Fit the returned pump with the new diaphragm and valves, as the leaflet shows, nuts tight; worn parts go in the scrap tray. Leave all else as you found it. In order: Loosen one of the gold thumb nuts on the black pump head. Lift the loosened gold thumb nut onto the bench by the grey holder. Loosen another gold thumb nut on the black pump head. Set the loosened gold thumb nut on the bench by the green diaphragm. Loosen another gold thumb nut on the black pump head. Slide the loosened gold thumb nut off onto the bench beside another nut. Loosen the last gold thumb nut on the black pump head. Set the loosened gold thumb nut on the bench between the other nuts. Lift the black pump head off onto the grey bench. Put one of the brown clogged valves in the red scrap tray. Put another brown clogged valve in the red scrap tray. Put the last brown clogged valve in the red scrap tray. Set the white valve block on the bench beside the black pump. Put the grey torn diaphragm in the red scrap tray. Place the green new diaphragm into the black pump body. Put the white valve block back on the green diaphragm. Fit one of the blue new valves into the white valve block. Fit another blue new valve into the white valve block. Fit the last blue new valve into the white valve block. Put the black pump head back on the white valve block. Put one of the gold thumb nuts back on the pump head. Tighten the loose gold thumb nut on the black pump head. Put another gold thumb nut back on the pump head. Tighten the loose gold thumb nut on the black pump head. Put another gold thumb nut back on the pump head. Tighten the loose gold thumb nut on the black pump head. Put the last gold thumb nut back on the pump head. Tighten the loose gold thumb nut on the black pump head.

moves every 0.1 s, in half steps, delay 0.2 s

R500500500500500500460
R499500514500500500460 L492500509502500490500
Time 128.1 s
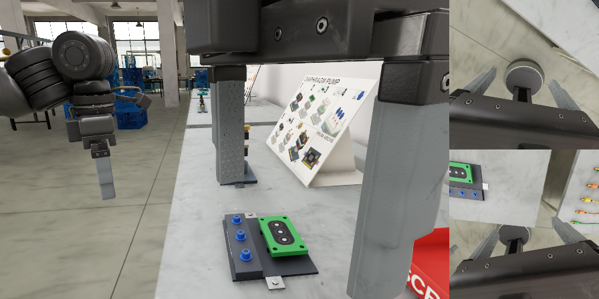C517 R506517282500600500544500410110e493423228 L443546359500600500545500411110e370517355

R501498537500500500460 L481500523505500474500
R500496567 L469500535507500463500
R501496594 L464498540506500456500
R502496610500502500460 L466498538506500458500
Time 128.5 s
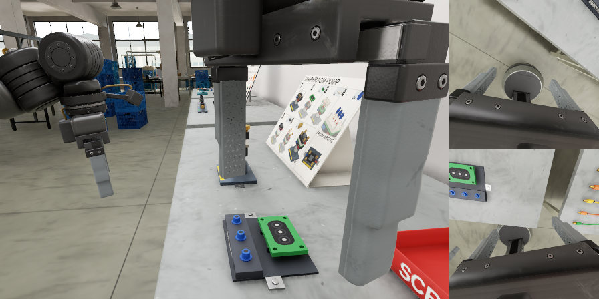C517 R506517286500600500544500410110e494424231 L441546362512599502545497411110e364518355

R505496617500502500460 L471498535505500460500
R506498611e483498615 L481498523505500472500
R505498605 L490498510
R504498586 L498500502503500496500
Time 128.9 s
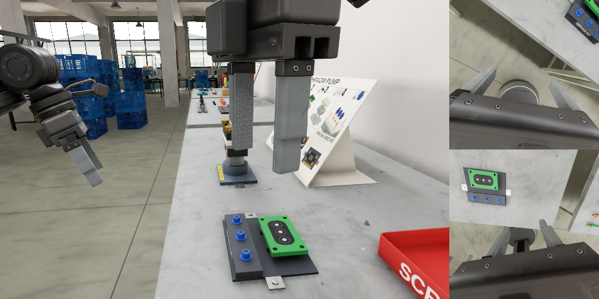C517 R506516309499600500543500410054e493425251 L435545369539592506542488410110e343521354

R503498562500502498500
R502500533 L500500500
hold
hold
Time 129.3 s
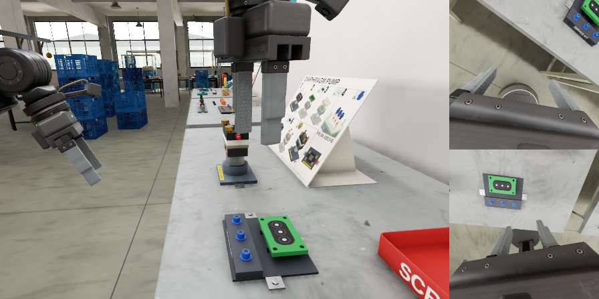C517 R507516325500600499543500410050e487425270 L434545370542591508542488410110e338521353

hold
hold
B501500501
B506500509
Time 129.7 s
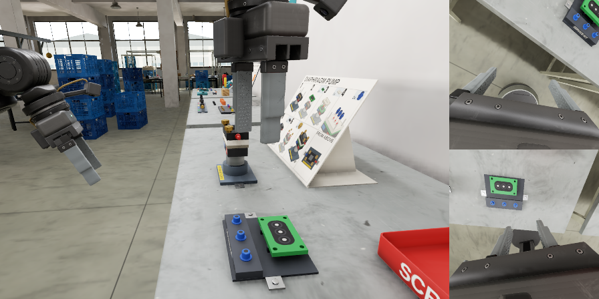C517 R507516325500600500543500409050e487425272 L434545370542591508542488410110e339521353

B515500522
R501502504 L502502502 B526501537
R504504509 B535502550
L504504509 B542502560
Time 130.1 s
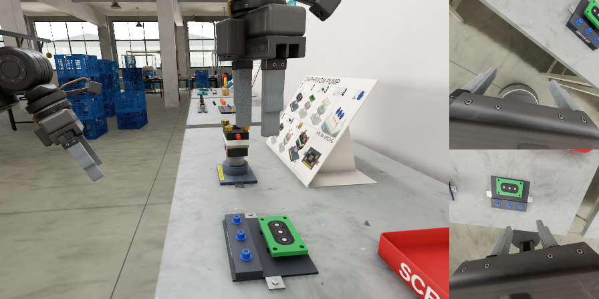C517 R508515333501600500546500411050e490425277 L433544374542590510546489412110e339521354

B547503567
R498500502500498500500 L498500502 B551503573
B551503573
B550503571
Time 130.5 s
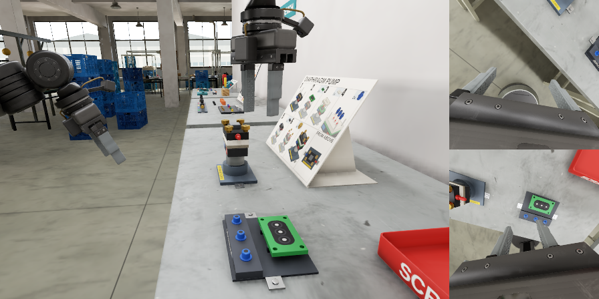C517 R513516372500600500562500422050e504425310 L432545398539591517562489422110e343521359

B546503567
B540503558
R496496497 B533502547
B524501532
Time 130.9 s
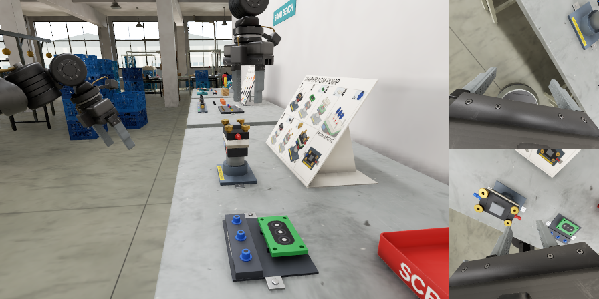C517 R510516414500600500577500437050e514425352 L425545423534591524576488436110e346521366

R500496492 L499496494 B513501518
hold
R502496490 L501496494
hold
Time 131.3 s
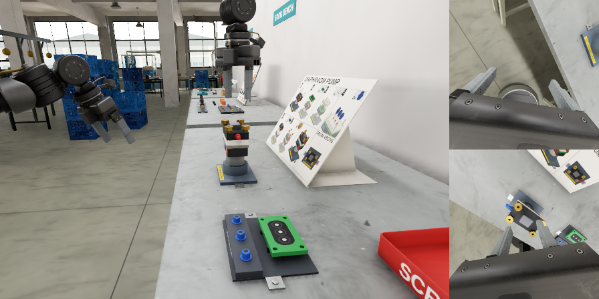C517 R506516431500600500583500444050e515425374 L421546433532591527581488443110e347521370

L500500500
hold
hold
R500500500500502500500
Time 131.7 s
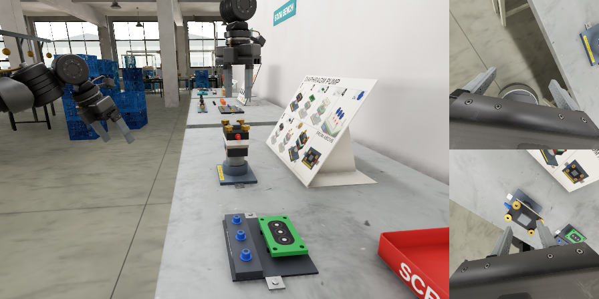C517 R506515430500600500583500444050e516425374 L421545432532591528581488443110e346521370

hold
hold
hold
R490516510500512500478
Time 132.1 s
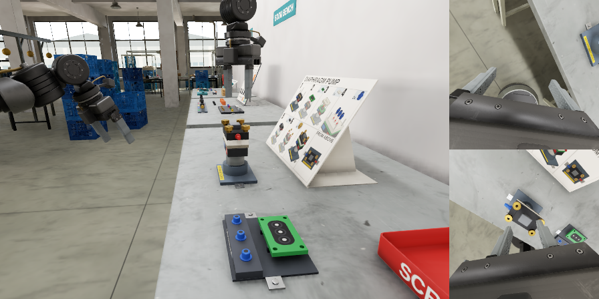C517 R506516430500600500582500443050e516425374 L421545432532591528581488443110e346521370

R478530518500524500500
R471540523500530500500
R471540523500532500500
R471542523500532500500
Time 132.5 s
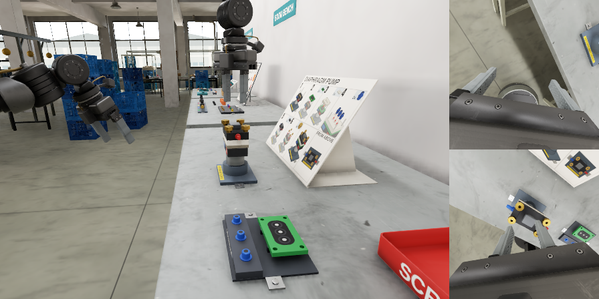C517 R503520432500600500576500434037e513428376 L421545432532591527581488443110e346521370

R474542521500528500500
R483544515500520500500
R492544509500512500500
R498538502
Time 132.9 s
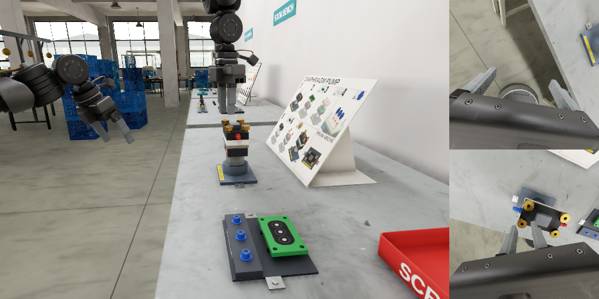C517 R498528437500600499560500420028e505436380 L421545432532591527581488443110e346521370

R500524500
R500514498
hold
R500500500
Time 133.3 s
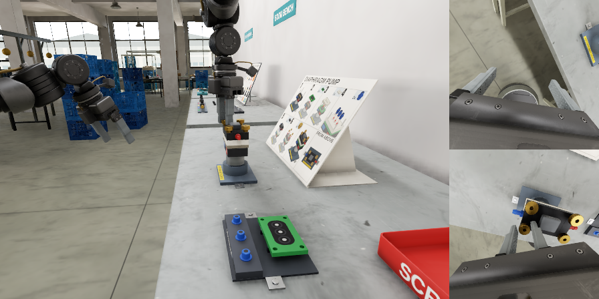C517 R497535437500600499558500418028e501442382 L421545432532591527581488443110e346521370

R500498500502500500472
hold
hold
hold
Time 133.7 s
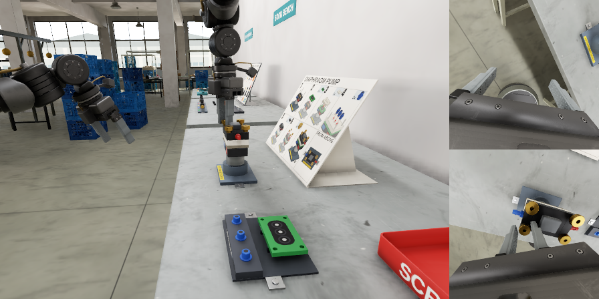C517 R497535437500600500558500418028e501442382 L421545432532591527581488443110e346521370

hold
hold
R500500502500450500500
R500500502500400500500e495476507
R500500502500374500500
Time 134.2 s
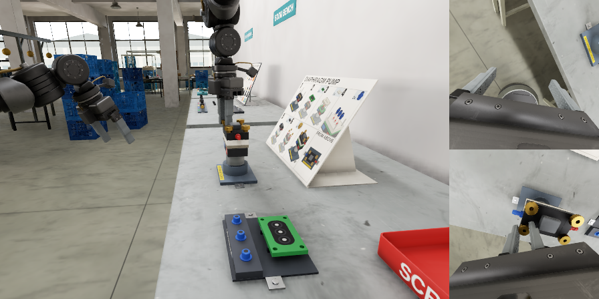C517 R497535437500600500560500420021e502442381 L421545432532591527581488443110e346521370

R500500502500374498500
R500500500500372498500
R500500500500372500500
R500500500500374500500e498492502
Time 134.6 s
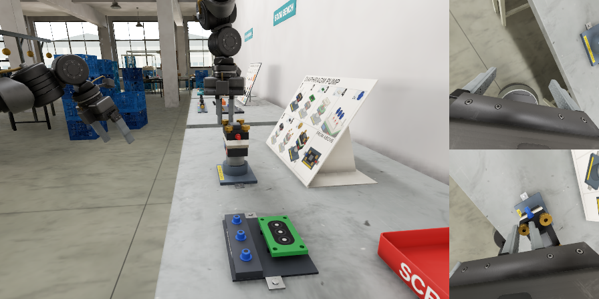C517 R497535437500600500600500493021e501437383 L420545432532591527581488443110e346521370

R502500500500374500500e500502498
R502500500500372500500e500502498
R502500500500372500500e498498500
R502500502500374500500e498500500
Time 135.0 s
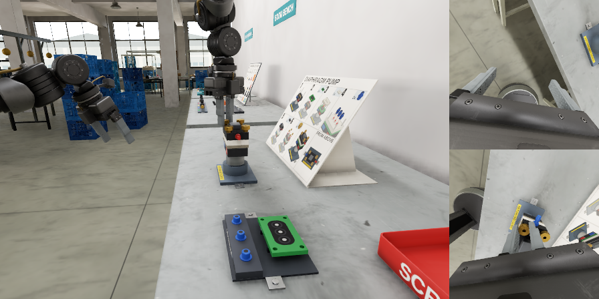C517 R497535437500600500567500574021e500435383 L421545432532591527581488443110e346521370

R502500502500374500500e500502498
R502500502502374500500e502498498 Le500498500
R502500502502372500500e502494500
R502500502500372500500e498500500
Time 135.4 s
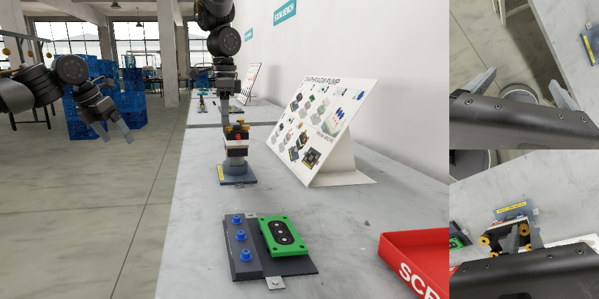C517 R497535437500600500485500599021e500435383 L421545432532591528581488443110e347522370

R502500502500372500500e500504498
R502500502500372500500e500500498
R502500502500372500500e500500498
R502500502500372500500e500502498
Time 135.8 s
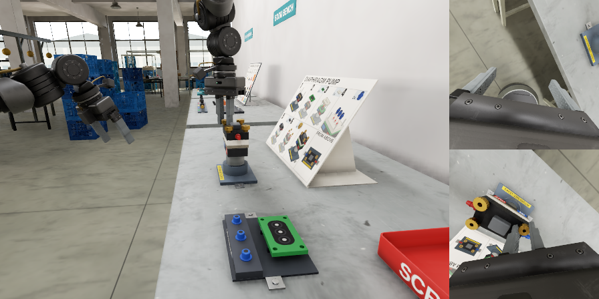C517 R497535437500600500413500549021e500435383 L420545432532591527581488443110e346521370

R502500502500372500500e500500500
R499500504500374500500e496494501
R499500504500374500500e496496501
R499500504500374500500e498500500
